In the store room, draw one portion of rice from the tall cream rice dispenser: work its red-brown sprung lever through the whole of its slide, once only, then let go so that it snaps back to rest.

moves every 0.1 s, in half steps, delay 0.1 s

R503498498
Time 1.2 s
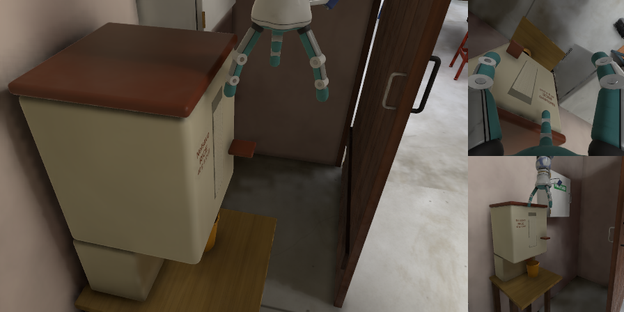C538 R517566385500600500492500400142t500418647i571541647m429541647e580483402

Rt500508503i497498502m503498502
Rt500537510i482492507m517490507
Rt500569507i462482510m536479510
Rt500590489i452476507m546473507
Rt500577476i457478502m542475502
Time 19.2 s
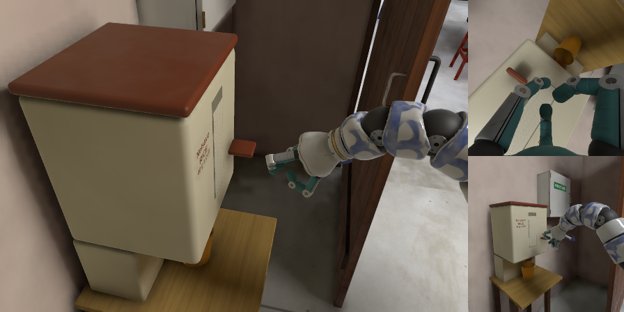C538 R522620395435567534478526406010t500500647i517509608m484509609e616611345

R507446484511484487500
R505470492507490493500
hold
hold
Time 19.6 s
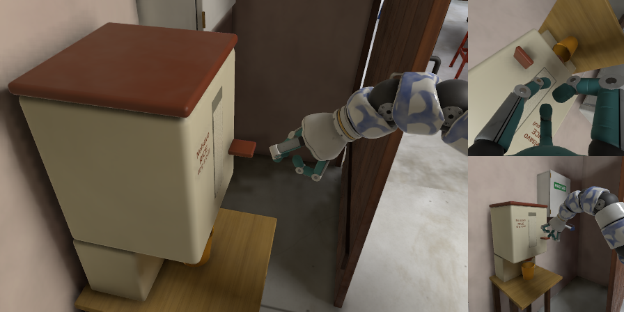C538 R523610392437571533491535407010t500500647i517509608m484509609e613602345

hold
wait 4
R502500499
hold
hold
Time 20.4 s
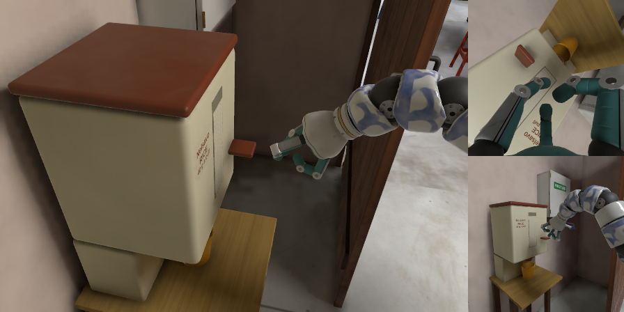C538 R523610392437571533491536407010t500500647i517509608m484509609e613602345

hold
R497496507
R487496517
R470494539500502500500
R456492558
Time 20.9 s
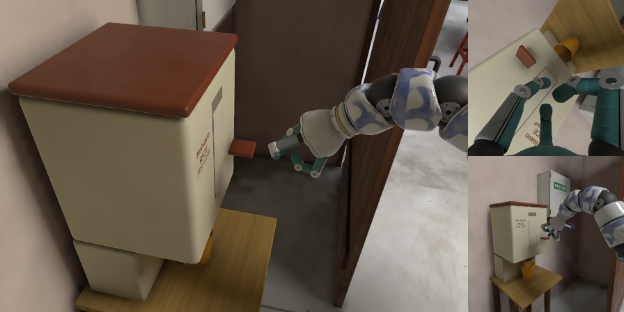C538 R522610394437571533491536407010t500500647i517509608m484509609e612602346

R444490574
R440492579
R449498569
R462506554
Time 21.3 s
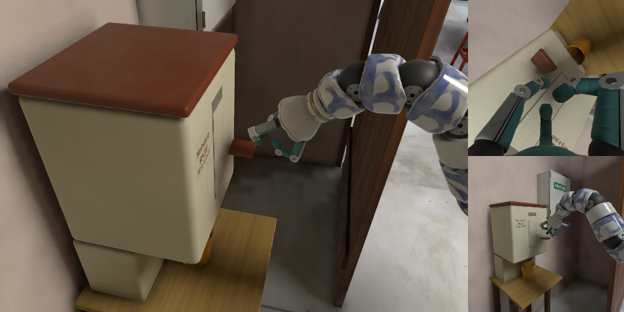C538 R512609406438571534490536407010t500500647i517509608m484509609e604601359

R477522531
R489540513
R498552504
R502558499
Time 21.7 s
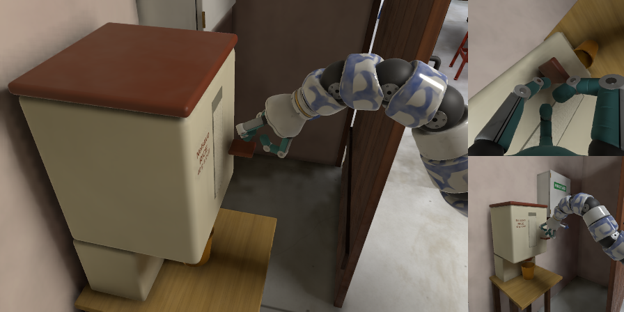C538 R508613411438571533491536407010t500500647i517509608m484509609e601602368

R501558497
R501560497
R501556497
R501552497
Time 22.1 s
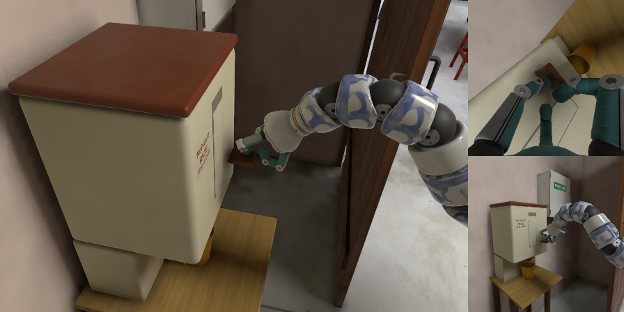C538 R508622412437570533491535407010t500501646i517509608m484509609e603609367

R502544496
R502540496t500499501
R501534497
R501530497
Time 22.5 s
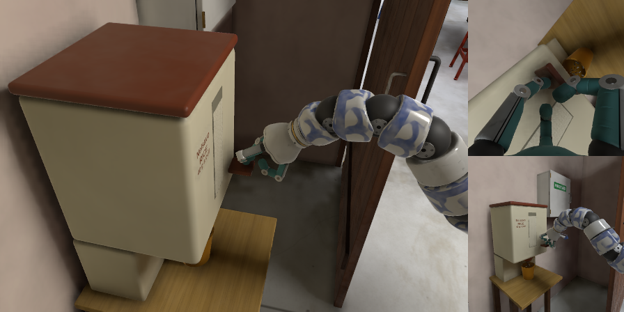C538 R508629412437570533490535407009t500500647i517509608m484509609e604614367

R501520497
hold
hold
hold
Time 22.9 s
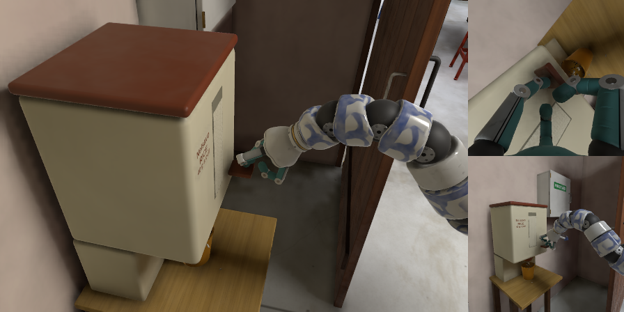C538 R508630411437570533490536407010t500499647i517509608m484509609e605616367

hold
R520506495
R542494488
R572474477t500501500
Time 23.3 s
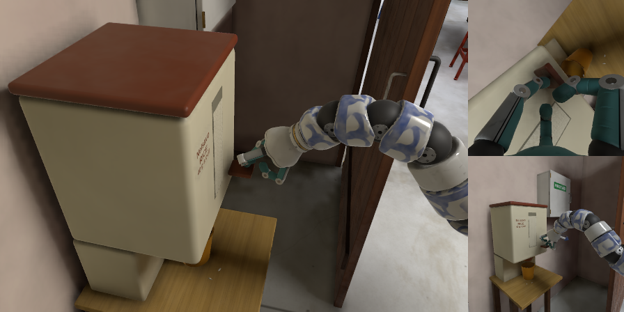C538 R510630411437570533490536407011t500498648i517509608m484509609e605616366

R592454467t500503499
R606440454
R605436450
R592442451
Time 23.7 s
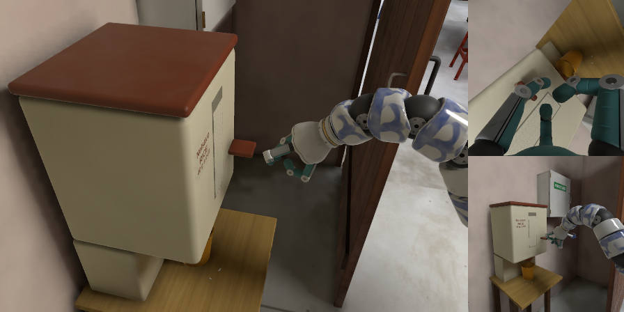C538 R524624406437570533491535407010t500501647i517509608m484509609e612614355

R575452461t500499500
R548470475
Re518472475
Re511478487
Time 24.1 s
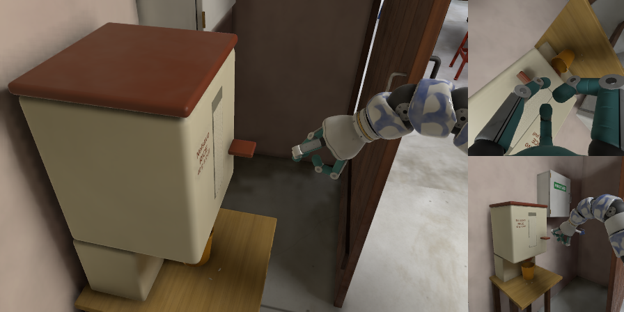C538 R535617400437570533491535407009t500500647i517509608m484509609e618610344

hold
hold
hold
R503498498
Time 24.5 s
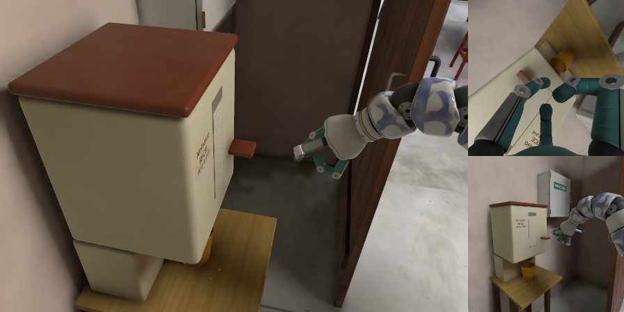C538 R535616400437571533491535407010t500500647i517509608m484509609e619607343

hold
Rt500496501i501501504m499501503
Rt500476507i508505521m491505521
Rt500453508i529517537m471517537
Rt500435501i543525533m457525533
Rt500444494i545526517m455526516
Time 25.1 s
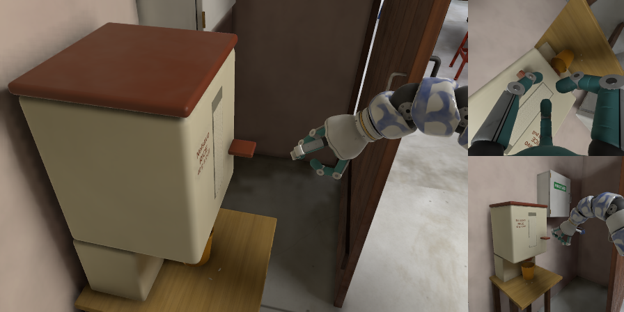C538 R536616400437571533491536407039t500476654i526515630m475515631e620607342

Rt500464491
Ri513508498m486508498
hold
hold
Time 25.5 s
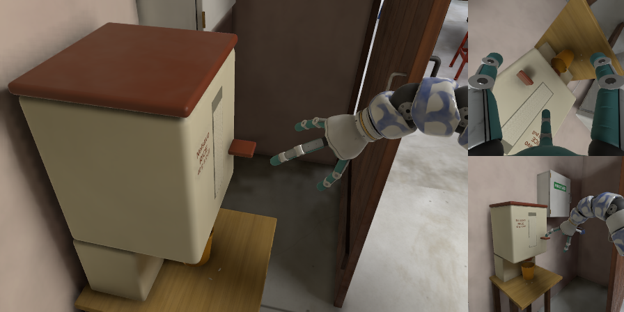C538 R536616400437571533491536407142t500420647i570540647m431540647e620607342

hold
hold
hold
hold
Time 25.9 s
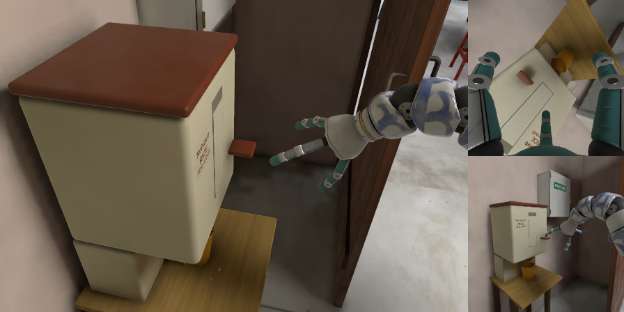C538 R536616400437571533491536407142t500418646i571541646m429541646e620607342

hold
hold
hold
hold
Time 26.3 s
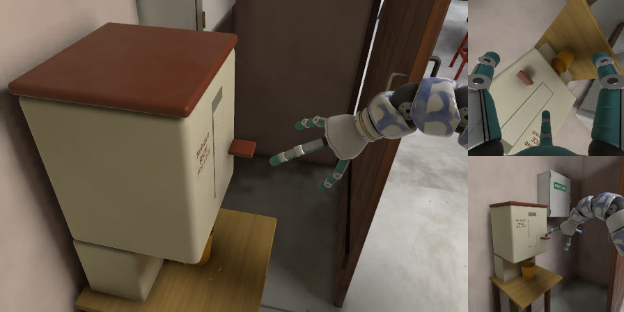C538 R536616400437571533491536407142t500418646i571541646m429541646e620607342

done
